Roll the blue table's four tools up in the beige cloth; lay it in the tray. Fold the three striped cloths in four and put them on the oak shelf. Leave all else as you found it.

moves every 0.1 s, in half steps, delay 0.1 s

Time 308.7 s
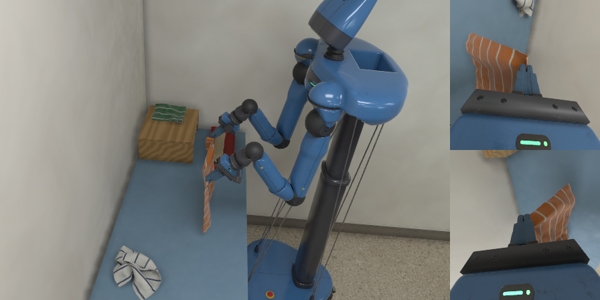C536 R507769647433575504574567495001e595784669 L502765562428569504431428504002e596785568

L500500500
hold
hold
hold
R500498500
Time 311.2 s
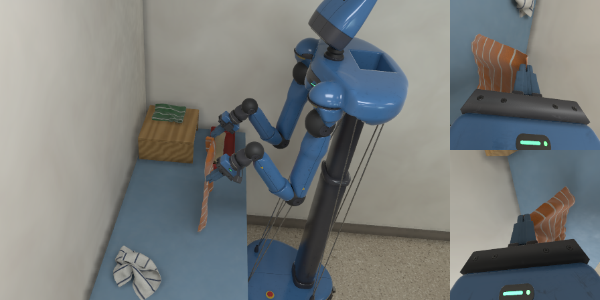C536 R507768647433574503574567496001e595783669 L502765562428569504431428504002e596785568

hold
hold
hold
hold
hold
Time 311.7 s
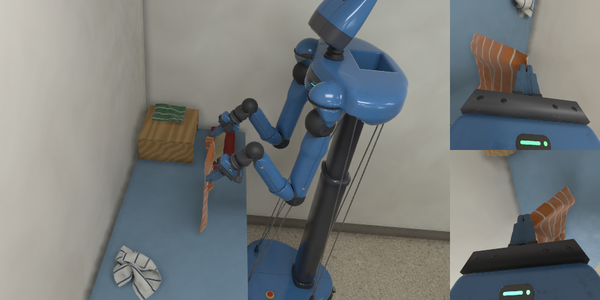C536 R507768647433574503574567496001e595783669 L502765562428569504431428504002e596785568

hold
hold
hold
hold
R500510500501500498500 L504508499500500494500
R500520500501500496500 L506518498499500490500
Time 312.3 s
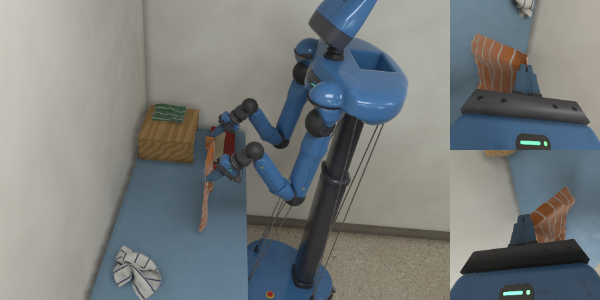C536 R507768647433575503574567496001e595783669 L502765562428570504431428504002e596785568

R502524499500500494500 L502524499499498488500
R502524499498500494500 L502526499498500486500
R501524502498500494500 L501526498500500487500
R499524502500500494500 L499526498500500487500
R496526501501500496500 L494528500
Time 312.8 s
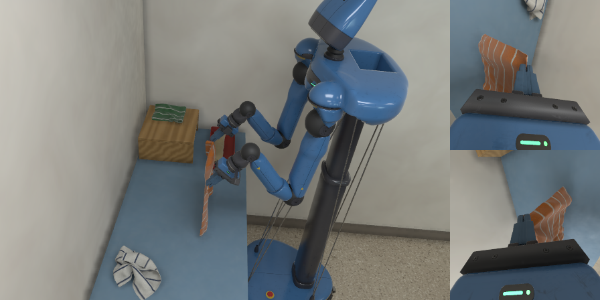C536 R507775647437578503578563495001e596784670 L503771561436577504423436504002e594785568

R490526501501500496500 L487526500499500496500
R480524502 L479526500499500496500
R470526503499500498500 L471528500
R468528503499500496500 L467528501499500498500
R465528502 L467528501501500496500
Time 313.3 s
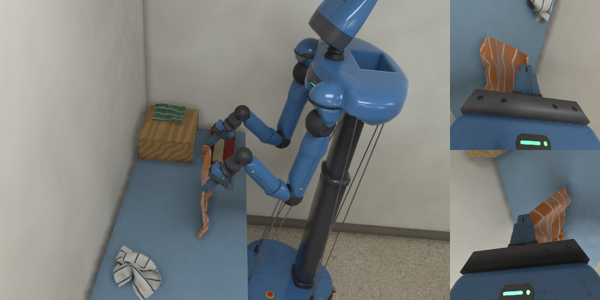C536 R503782647440580504580560495001e596784671 L498779561440580503420440505002e593784568

R465530502499500498500 L465530502
R467532501 L465532502499500498500
R467532501501500498500 L465534502499498498500
R463532502501500498500 L463534502499500498500
R461534503499498498500 L459536502499500498500
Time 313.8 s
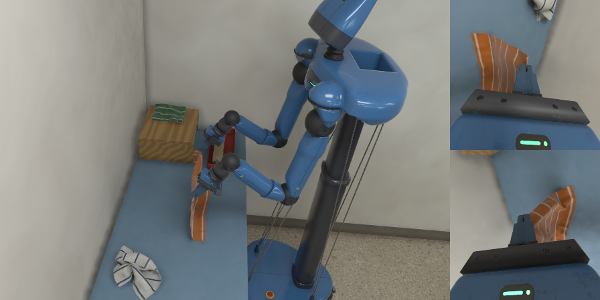C536 R493791648443582504582557495001e592783670 L488788562442582503418442504002e588784567

R461536503499498498500 L457536502499500498500
R459536502499500498500 L459536502499500498500
R459536502499500498500 L459536502499500498500
R461536503499500496500 L459536502501500496500
R461534503 L461536503
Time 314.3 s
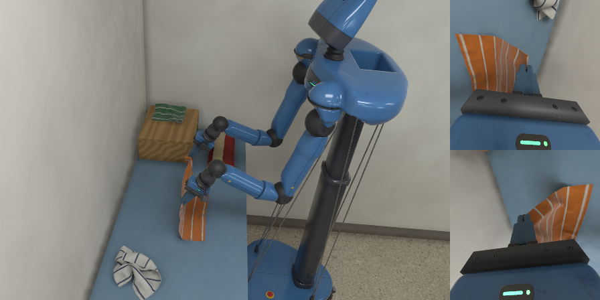C536 R482801648445583503583555495001e585781669 L476798562444583503417444505002e582782567

R463534502 L463534502
R465534502502500499500 L463534502
R465532502 L463534502
R463532502500500500500 L463532501499500498500
R463534502 L463532502
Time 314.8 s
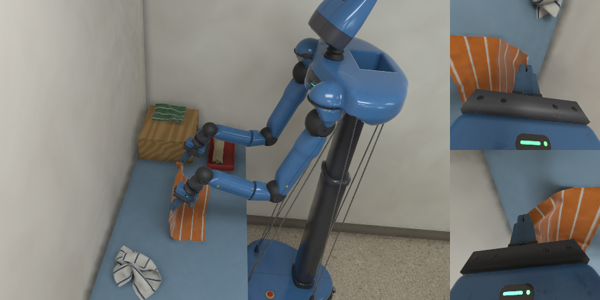C536 R471811649446584503584554495001e578779668 L465809563446584503416445505002e574780567

R463534502 L463532502
R465532502499500498500 L463534502
R467532501 L465532502
R465532502 L465532502
R465532502 L465532502
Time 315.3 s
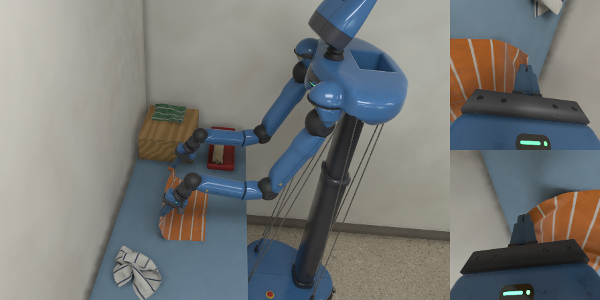C536 R461821650447585503585553495001e570775667 L455818564446584503416446505002e566777567

R465532502 L465532502499500498500
R470530503 L467528501
R482516501 L480516502
hold
R502498499
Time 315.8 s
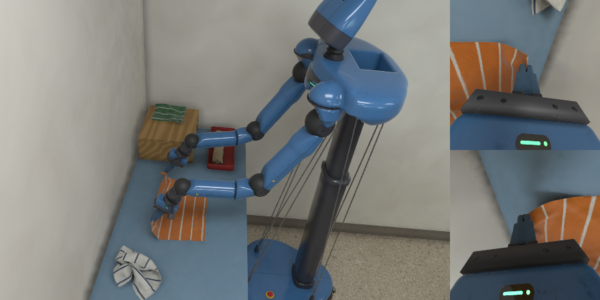C536 R452829650447585503585553495001e561770666 L446826564447585503415447505002e557772567

L504498499
hold
hold
R515500500501500502500 L516500499501500502500
R531500499501500504500 L535500498500500506500
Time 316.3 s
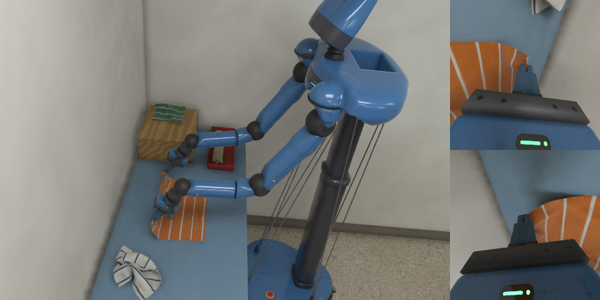C536 R452829650447585503585553495001e561770666 L446826564447585503415447505002e557772567

R539500499500500506500 L543500498500500508500
R539498499500500508500 L543500498500500506500
R537500499500500508500 L541502498500500506500
R533502499500500506500 L539504499502500506500
R533504499502500506500 L537506498502500506500
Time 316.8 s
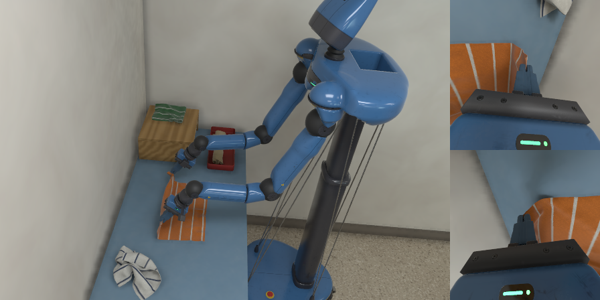C536 R462829650442581503581558495001e573777668 L457826563442581503419442505002e571779567

R533504499502498506500 L537508498500500506500
R535506498500498506500 L537508499500500506500
R535506498500500506500 L537508499500500506500
R535508498500500506500 L539510499500500506500
R535512498500500506500 L539514499502500506500
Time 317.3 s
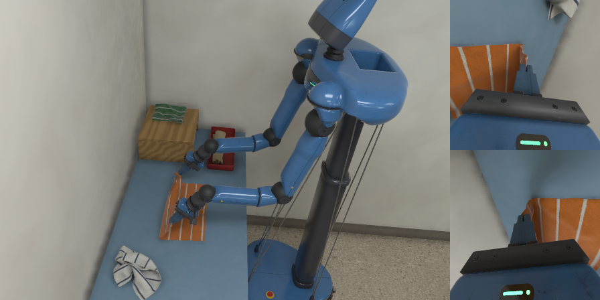C536 R471830649437578503578563496001e585781670 L467829563437578503422437505002e584783568

R535516498502500506500 L537516498502500506500
R533516499502500506500 L535518498500500508500
R533516499500500506500 L535518498500500508500
R533518499500500508500 L535518498500498506500
R533516499500500508500 L533516499500500506500
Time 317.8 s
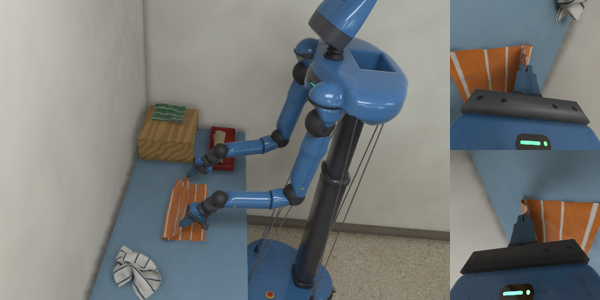C536 R482835649432573504573568496001e598784673 L478834563432573504427432504002e599785569

R533514499500500506500 L534518501500500506500
R531516499501500504500 L533518499500500506500
R531516499501500504500 L533516499
R529514500500500506500 L532516497501500504500
R529516500 L530516497502500506500
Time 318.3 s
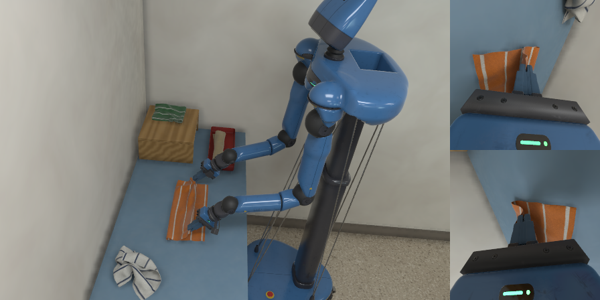C536 R490839649429570504570571496001e605785675 L487838562428570504430428504002e607785570

R530516497501500504500 L531518499500500506500
R529514498502500506500 L531518499
R529516500499500504500 L529518498501500504500
R527514498499500504500 L529516498501500504500
R527516500501500504500 L529516498499500504500
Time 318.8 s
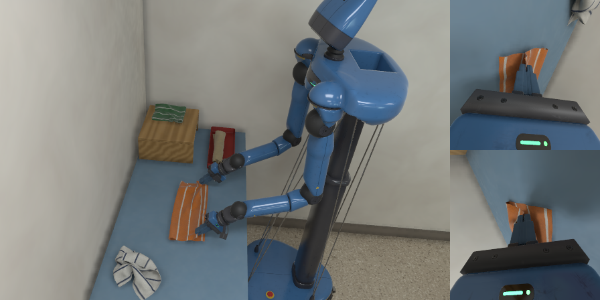C536 R499844648425566504566575496001e614785679 L496843562425566504434425503002e617784571

R525514499501500504500 L527516498499500504500
R516508499 L515510500
L504504501501500502500
hold
hold
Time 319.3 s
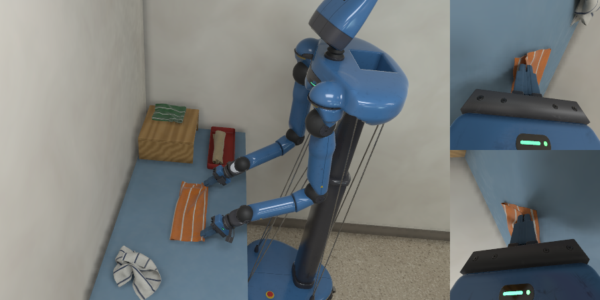C536 R503846648424565505565576496001e616785680 L500846562423564504436423504002e620783572

R498500501
hold
hold
R496496499501500502510 L496496499500500500510
R492494500500500500515 L492492500500500500515
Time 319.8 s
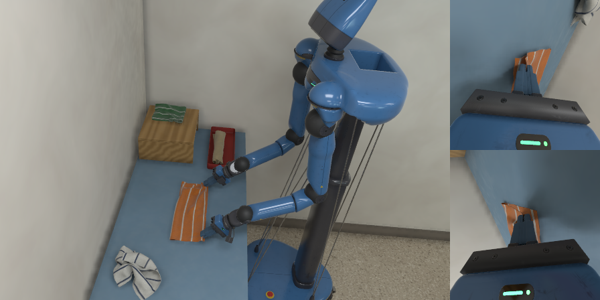C536 R503846648424565505565576496001e616785680 L500846562423564504436423504002e620784572

R492494500 L492492500
R494494500500500500524 L496494501500500500523
R498494501 L498494501
R501494502 L500494500
R507494502 L504494499
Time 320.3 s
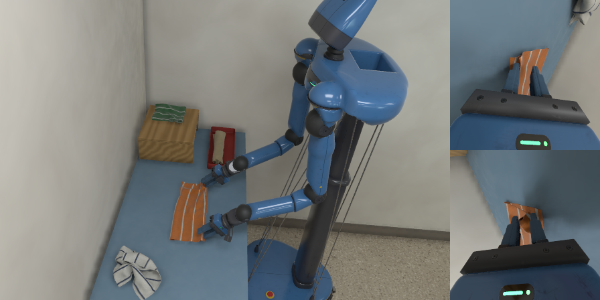C536 R501845648424565504565576496025e615785679 L499845562423564504436423504025e619784572

R513494502 L510496499
R522496504 L516498497
R530496504 L522498498
R539498505 L528496496
R539498505 L530498495
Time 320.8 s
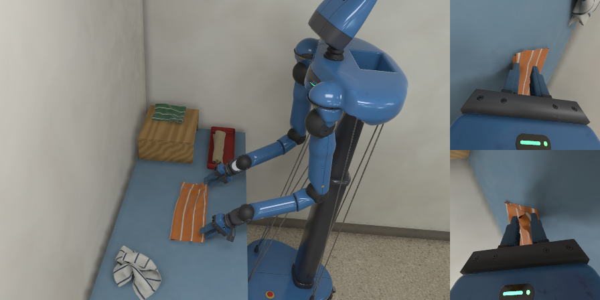C536 R506843649424565505565576496025e619784682 L502844561423564504436423504025e623783573

R526498503 L518500497
L506498498
hold
R498502501
hold
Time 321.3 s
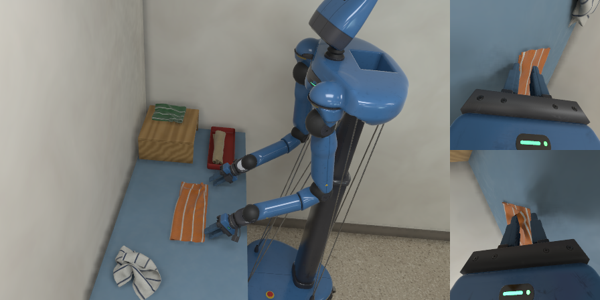C536 R511843649424565505565576496025e623784684 L506843560423564504436423504025e626782574

hold
R493490498500500492495 L500484500505490496500
R484482496499500482500 L500470500512480490500
R482482495498500478493 L499466498514476490500
R484486494497500476492 L499468496514476490500
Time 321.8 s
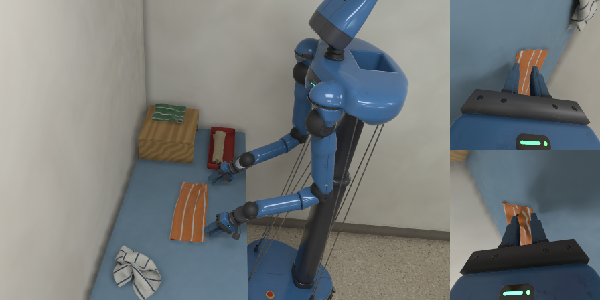C536 R509841649430571504571570496018e620784682 L506839560426567500433426493025e627782573

R484488494500500477500 L499474496514476490500
R486492494500500477497 L499478498514476490500
R486494496500500477500 L500484500514476490500
R487496498498500478500 L500490500513478488503
R487500498498500478500 L498490501511478488500
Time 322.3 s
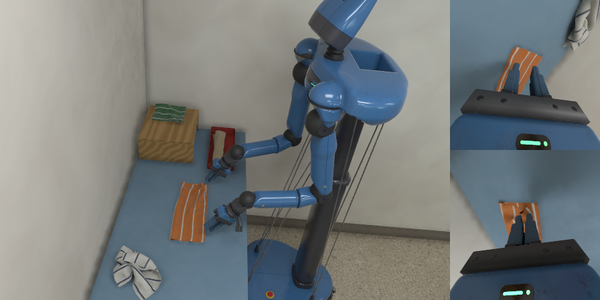C536 R505838648447585503585553495009e609785676 L506833560434575493430436468025e624783571

R487500498500500477497 L499492502512478490504
R488500495500500477500 L499492504514478490500
R489502497498500480497 L499492504514478490500
R487508498499500488500 L498492507513478488500
R485514498501500496500 L500494508513478488503
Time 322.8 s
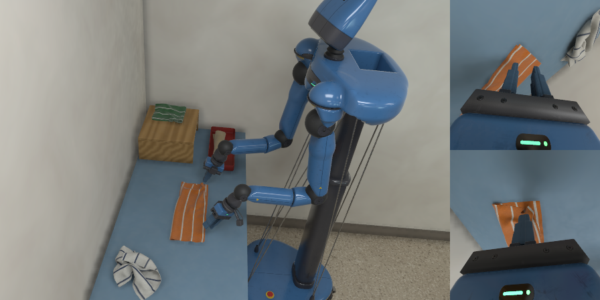C536 R502839647464593502593536495000e598784673 L506831560443581490433447448029e619784570

R485520500 L498494509514480490500
R489524499 L498494509514480490500
R494522500 L499494511513478488500
R498518501 L499496511513478488503
R500518500 L499496511512478490500
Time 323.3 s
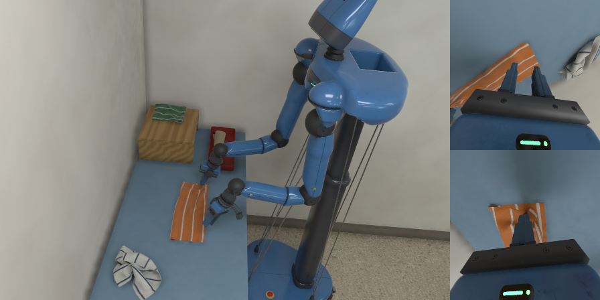C536 R498844647466594502594534495000e594783671 L505829563454588490441462429032e612785569

R502518499 L500496513512478490500
R502512499 L498494515513478488500
R504508501 L498496515513480488500
R511506501 L497498518514480490500
R515502500 L497498518514478490504
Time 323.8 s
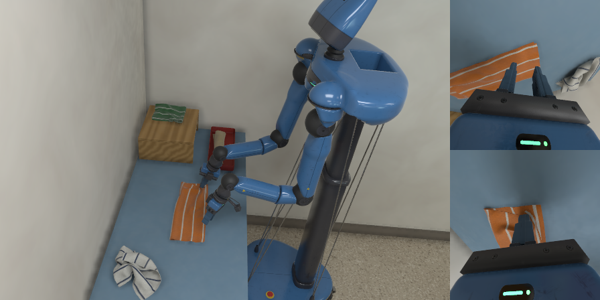C536 R499848647466594502594534495000e594783671 L505828567466594493455477414035e604785569

R516500499 L499498517514478490500
R519502501 L499498517514478490505
R519500501 L497498520513478488500
R516500499 L497498520511480488500
R516502499 L499500511507488494500
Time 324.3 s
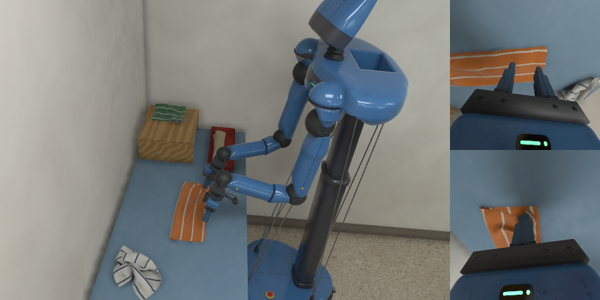C536 R504849647466594502594534495000e599784673 L504828572477597500475494403040e595785569

R515500502
R515492502
R513482502
R509470503
R507466504
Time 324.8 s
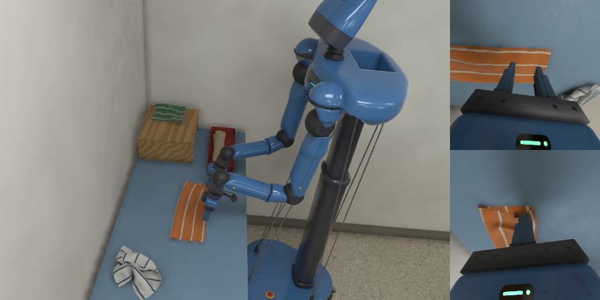C536 R508846647466594502594534495000e603785674 L504828573479598501478496403040e595785569

R503478503
hold
hold
hold
R505482511496512499510 L499500511499498498500
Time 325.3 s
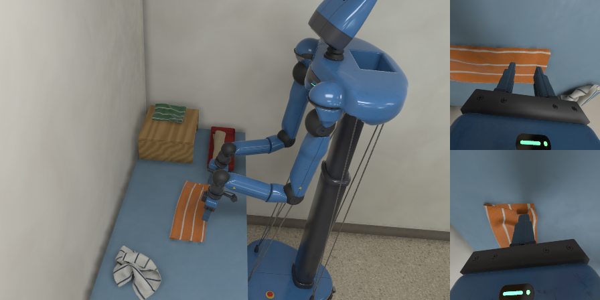C536 R508843648466594502594534495000e603785674 L504828573479598501478496403040e595785569

R509462524492524500513 L495500520
R509458531490528501500 L495498526499498498500
R509462531490528501515 L496498530499498496500
R510466533490528501500 L494500535
R508470535489530499505 L492500538499498498503
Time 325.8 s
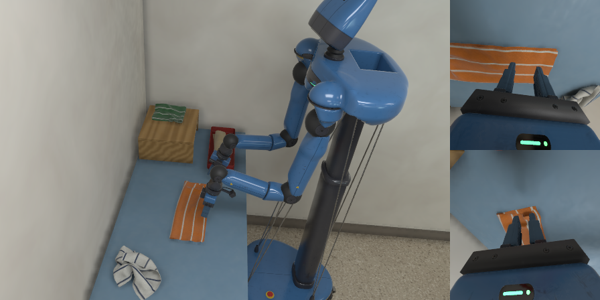C536 R511833654466594502590533471020e607785676 L503828580481598499479496402040e593784570

R509474537489532499500 L493500540499498496500
R509476539489532499504 L494500543499498496500
R511478543489532499500 L493500548499498498500
R510478549487534500505 L493502554499498496500
R511480551487534500500 L490504564499496496500
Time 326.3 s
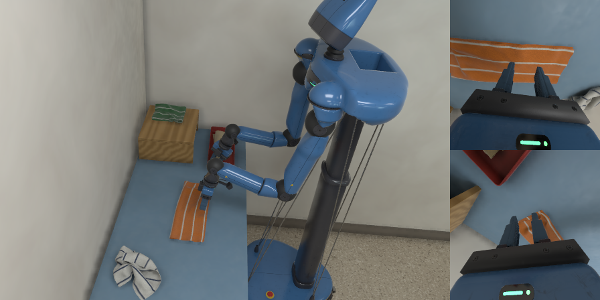C536 R514826667467594502574527439034e611785677 L501828593485599498481495402043e586783574

R510482549489534499504 L489506570499496496500
R510484547489534499500 L489508574499498496500
R509484545489534499504 L487510577499498496500
R508486541489534497500 L488510579
R509490537489534497500 L490510578499498498500
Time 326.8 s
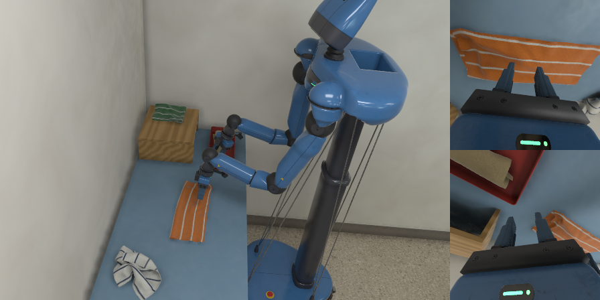C536 R516821679468595502553519417042e612785677 L497831612488599496484494402043e578781580

R508492533491530498500 L491510576499496496500
R507492529493528498500 L491512576501496496500
R505490526493528498500 L489514576501498496500
R505492524493526496500 L491514576
R505494524491526497500 L491516576499498498500
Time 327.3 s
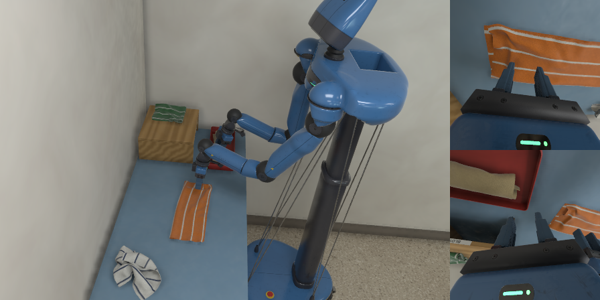C536 R518819687471596502527510404042e611785677 L495834634492599494486493401043e568774592

R504494522491526497500 L492518573
R503496518493526498500 L494518558499498498500
R504498513493526498500 L497518540
R504498507495516497500 L499518523
L500520508
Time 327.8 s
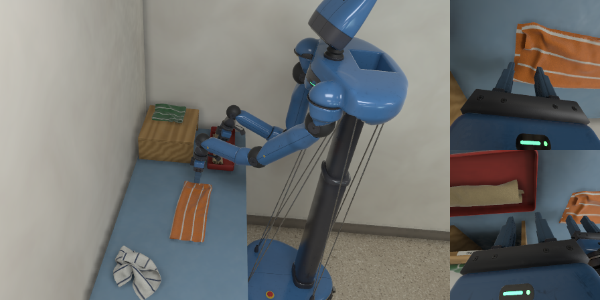C536 R519818693474597501503502400042e609785677 L493840650493600493488492401043e558764605

R500500500 L501520502
L501520502
L501520504
L501518502
L500510500
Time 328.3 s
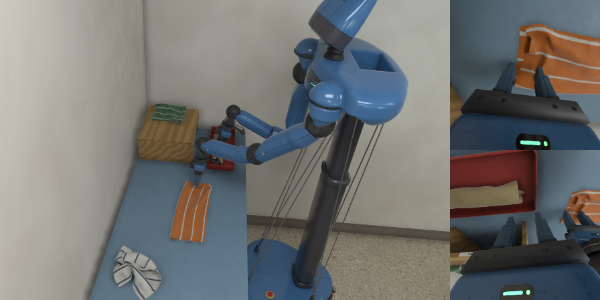C536 R519818693475597501503502400042e609785677 L493846650493600493488493401043e557762607

hold
hold
L502506499
L500512500
L500512500
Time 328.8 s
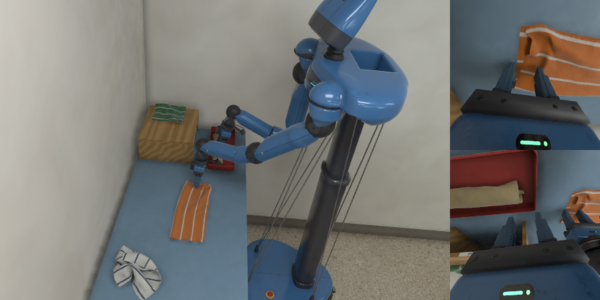C536 R519818693475597501503502400042e609785677 L493848650493600493488493401043e556761607

L500512500
L500508500
L498504501
L500504500
L500504500
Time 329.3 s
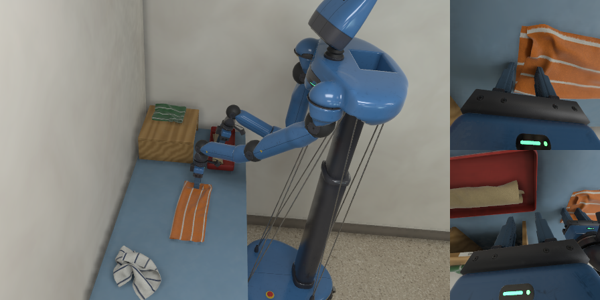C536 R519818693475597501503502400042e609785677 L493850651493600494488493401043e554759609

hold
L500504500500500500495
L501504498
L501504496500500500493
L500504494500500500492
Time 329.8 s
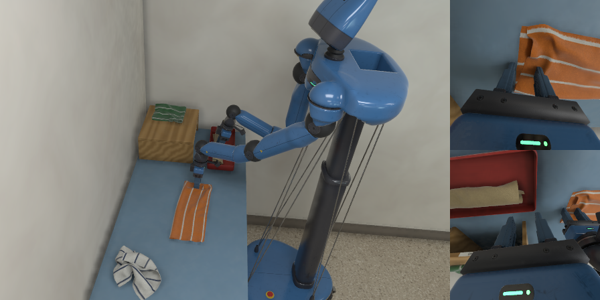C536 R519818693475597501503502400042e609785677 L493850651493600494487493401036e554759609

L500504492498500501492
L499504490
L499504490498498499494
L499504490
L499502490500500500495
